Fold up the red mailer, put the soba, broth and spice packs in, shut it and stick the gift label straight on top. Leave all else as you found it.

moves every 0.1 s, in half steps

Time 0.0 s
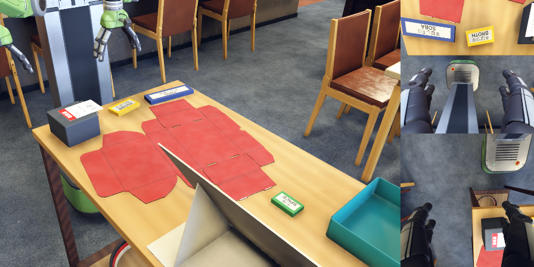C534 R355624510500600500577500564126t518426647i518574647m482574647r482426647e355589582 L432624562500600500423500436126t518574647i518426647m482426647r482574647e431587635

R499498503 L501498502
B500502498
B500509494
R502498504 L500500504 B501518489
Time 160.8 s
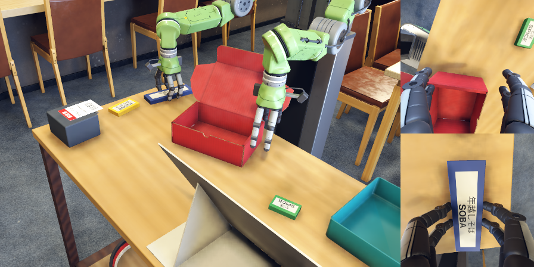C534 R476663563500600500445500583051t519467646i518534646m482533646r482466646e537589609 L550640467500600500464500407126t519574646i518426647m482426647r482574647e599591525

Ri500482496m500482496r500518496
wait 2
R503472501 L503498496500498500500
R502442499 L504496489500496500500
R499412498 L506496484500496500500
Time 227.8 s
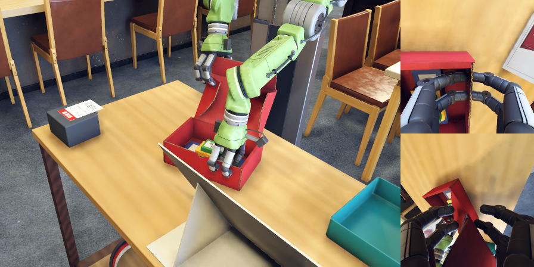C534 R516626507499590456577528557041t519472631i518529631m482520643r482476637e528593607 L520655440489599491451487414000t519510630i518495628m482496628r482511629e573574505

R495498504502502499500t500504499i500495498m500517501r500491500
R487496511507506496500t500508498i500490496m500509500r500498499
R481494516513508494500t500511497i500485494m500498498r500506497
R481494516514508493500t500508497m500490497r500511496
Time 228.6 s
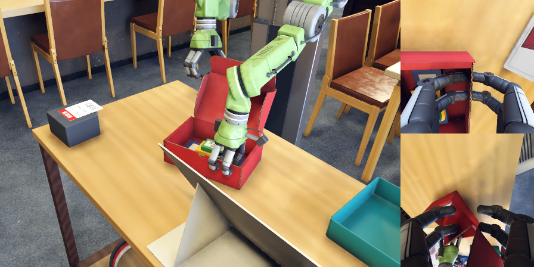C534 R509625512504595470584513552033t519475630i518524630m482527633r482474630e526589601 L521655441489599491451487414000t519510630i518495628m482496628r482511629e574575506

R491480504518500491500m500502496r500496500 L508498530
R491480504520500490500m500499502r500500502 L509498536502500499500
R492480506522500487500m500498505 L509500542505500496500
R490484507526500485500r500502501 L509498542506500495500
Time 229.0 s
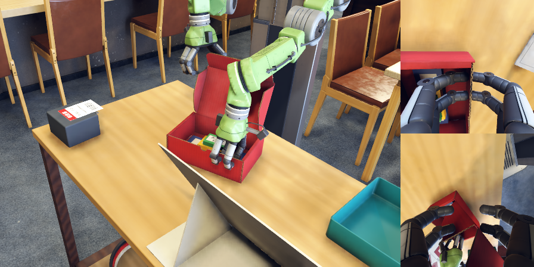C534 R507620514513598487585496553041t519471631i518528631m482530630r482471631e523583593 L522655449490599493451489413000t519510630i518496629m482496628r482511629e577580512

R489488505526500485500m500497502 L509498542509500496500
R488492503529500486500 L509498540511500495500
R488494503531500485500r500501500 L509498542512500492500
R488498503530500483500m500498499 L509498542512500492500
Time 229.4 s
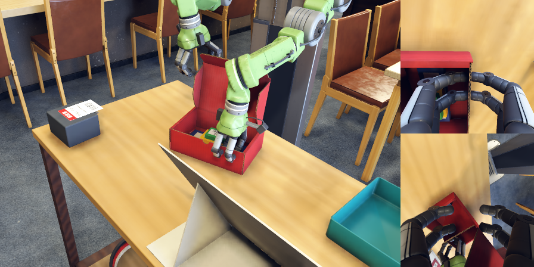C534 R504619515524597508583475550041t519471631i518528631m482529632r482471631e518573582 L524655458495600501451498413000t519510629i518496629m482496628r482511629e577581515

R488502503528500484500m500498499 L509498542513500494500t500494496i500511492m500511493r500489494
R490504503528500484500 L508498539513500494500
R489508501524500486500m500499499 L509498536512502492500
R489510501516500492500 L507498532512502492500
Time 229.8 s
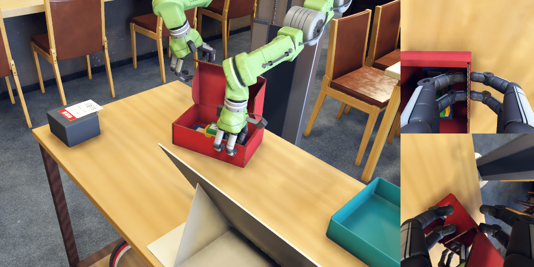C534 R502620515535590526579457543041t519471631i518528631m482528631r482472631e512563571 L526655465499600510451508413000t519510629i518496629m482496628r482511629e578581517

R490512498507500496500 L505498529512500492500
R491514495504500498500 L506498522510500493500
R493512495 L505498515507502496500
hold
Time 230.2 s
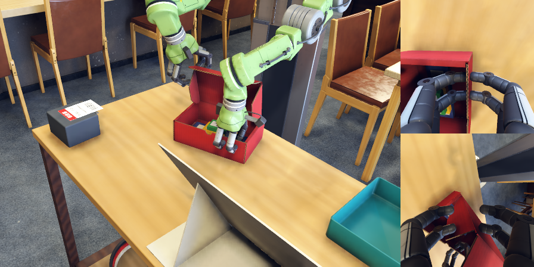C534 R500623514536589528578454542041t519471631i518528631m482528631r482472631e509563567 L527655469502599515451515414000t519510629i518495629m482496628r482512629e576580516

hold
L503498501501500497500
Rm500500499
Rm500501500
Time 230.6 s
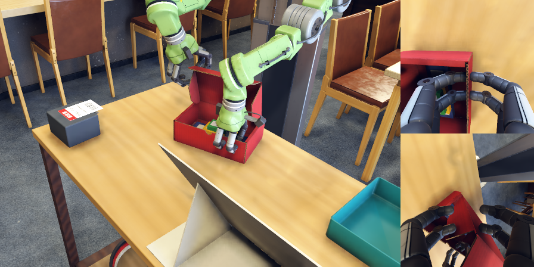C534 R500623514536589528579455542041t519471631i518528631m482528630r482472631e510563567 L527655469503599516452515414000t519510629i518496629m482496628r482511629e576579516

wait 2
R504498503 L504498503
Rm500499500 Lt500494497m500511492
hold
R503500501
hold
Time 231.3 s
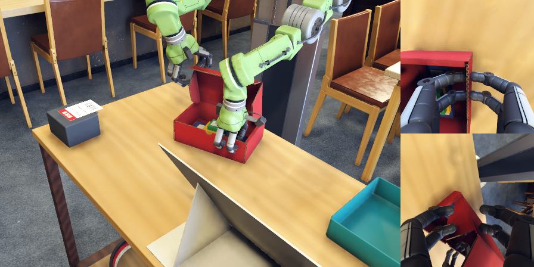C534 R500623514536589528579455542041t519471631i518528631m482529630r482472631e510563567 L527655469503599516452515414000t519510629i518496629m482496628r482511629e576580516

Rr500499500 Lt500495497i500509493m500509493r500491496
Lt500498499i500503498m500503498r500497499
Lt500501500i500499500m500499500r500501500
Lt500502500i500499500m500499500
Lt500502500i500498500m500498500r500502500
Rr500501500 Lt500503500i500498500m500498500r500503500
Lt500505500i500493500m500492500r500506500
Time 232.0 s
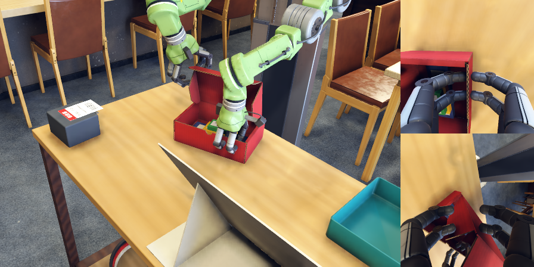C534 R500623514536589528579455542041t519471631i518528631m482528630r482471631e510563567 L527655469503599516452516414004t519513630i518493629m482494629r482514629e576579516

Lt500511502i500485501m500485501r500512501
Lt500514501i500481501m500480501r500516501
Li500484501m500484501r500512501
Lm500490501r500505501
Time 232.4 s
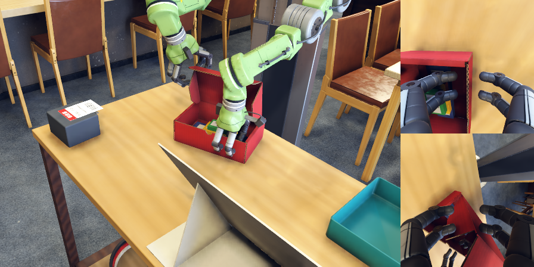C534 R500623514536589528579455542041t519471631i518528631m482528630r482471631e510563567 L527655469504599516452516414038t519528631i518474630m482474630r482529630e576579516

hold
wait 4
L503498501
Rm500500501 L503494501
L503484501
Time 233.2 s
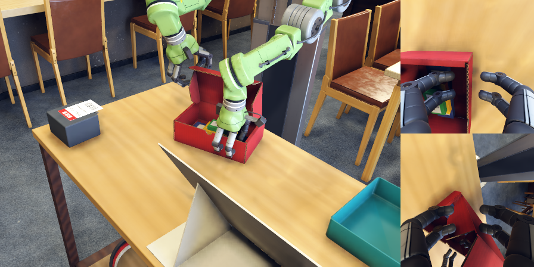C534 R500623514536589528579455542041t519471631i518528631m482529631r482471631e510563567 L527655469504599516452516414041t519529631i518472631m482472630r482529631e576579516

Rr500501499 L501464497
L498448487498494501500
L500444460493474504500
Rm500499499 L502446432485454505500
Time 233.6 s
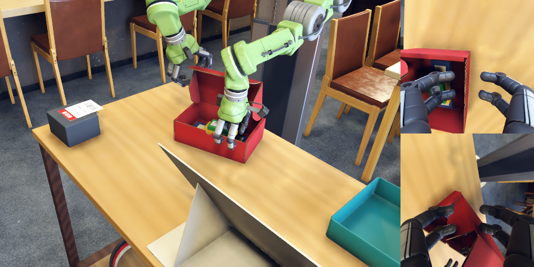C534 R500623514536589528579455542041t519471631i518528631m482529631r482472630e510563567 L527646465501599514459513410041t519529631i518472631m482472630r482529631e577577515

L505450424482442504500
L509454431485436505500
R497498499500496500500r500500501 L513460454489434505500
R493498495500494500500 L513460471494434505500
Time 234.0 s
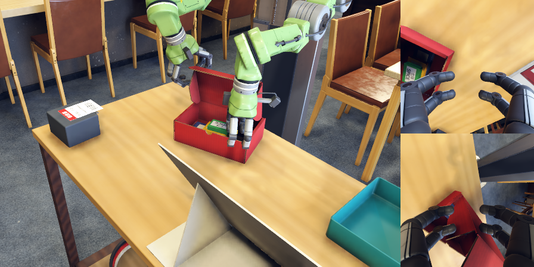C534 R500623514536589528578455543041t519471631i518528631m482529631r482472630e509563566 L528636450494600502503502400041t519529631i518472631m482472630r482529631e579576511

R493504490500494500500 L514462482495434504500
R493512486502498499500 L514462484497434504500
R492516484 L514462484498434505500
R490520485502500499500 L514464484498438505500
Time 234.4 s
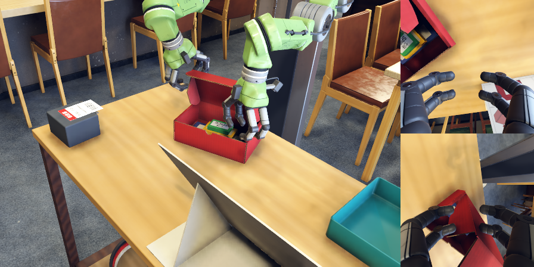C534 R498625510536588530577454544041t519471631i518528631m482529631r482472631e507564562 L531628446491599495550501414041t519529631i518472631m482472630r482529631e581576512

R491522487 L512480492499460503500
R494520487502500499500
L501498502
R500502500
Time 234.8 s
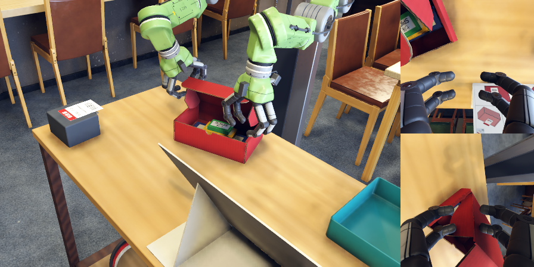C534 R496629508537587532576452544041t519471631i518528631m482529630r482472631e505566558 L532625445490599493565501424041t519529631i518472631m482472630r482529631e581577512

hold
Rm500499500
R501502502498502501500
R495516498493504504500e500516504 Le498496496
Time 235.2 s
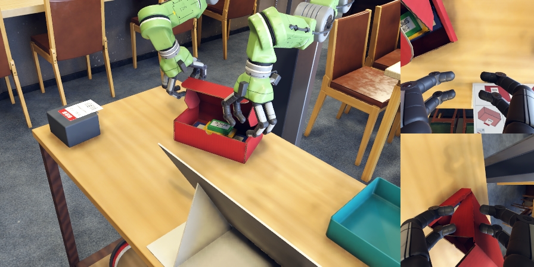C534 R496629508536588531576453544041t519471631i518528631m482529630r482472631e506566558 L532625445491599493565501424041t519529631i518472631m482472630r482529631e581577512

R490530494488504508500e501526511 L497498504500498500500e498494496
R488536490487504509500 L480498514498490501500
R493536495487502506500m500498500 L461498526498482501500
R502528508495500503500 L450498534497478499500
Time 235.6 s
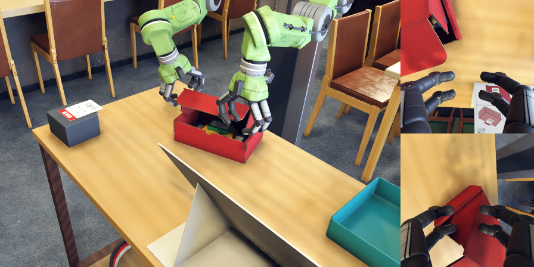C534 R494636505533592523579460546041t519471631i518528631m482529631r482472631e506573561 L528625447491599492570501428041t519529631i518472631m482472630r482529631e580577513

R509524522505500497500 L447496537496476500500
R514520529511500495500 L450496543496476502500
R517520530511500495500 L455496544499476503500
R519518531509500496500 L462496550501478502500
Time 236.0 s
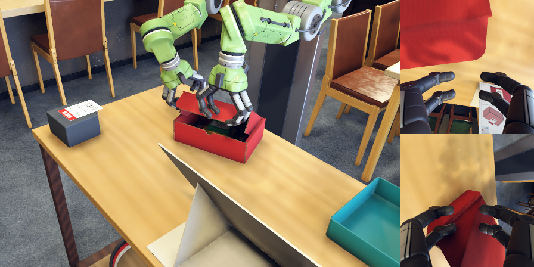C534 R496641511536589528578455543041t519471631i518528631m482529631r482472631e507575562 L516625455492599488582500442041t519529631i518472631m482472630r482529631e574578517

R519516531507500496500 L471498550500480500500
R516520523505500497500 L484510539500486500500
R511522517504500498500 L494520525
R506516508r500500499 L501518511500498500500
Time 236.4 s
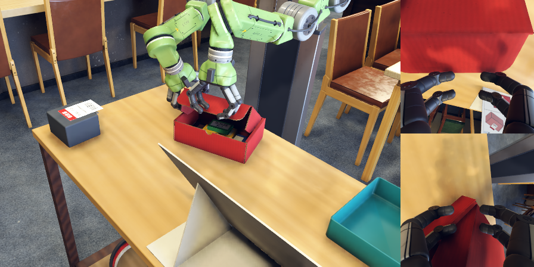C534 R499645515538587531577452542041t519471631i518528631m482529631r482473630e508577565 L512627464493599488587500451041t519529631i518472631m482472630r482529631e573580522

hold
Rr500497502
Rm500497500r500496503
Rr500495504 L503504501
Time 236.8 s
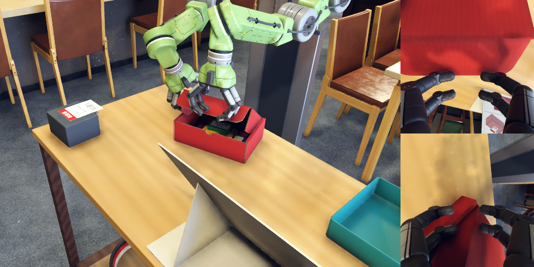C534 R499645515538587531577452542041t519471631i518528631m482530631r482475628e508577565 L512628464494599487587499451041t519529631i518472630m482472630r482529631e573580522

Rm500496500r500494504 L506528504
L511554508500498500500
Rr500493505 L514552515
Rr500492505 L513536522
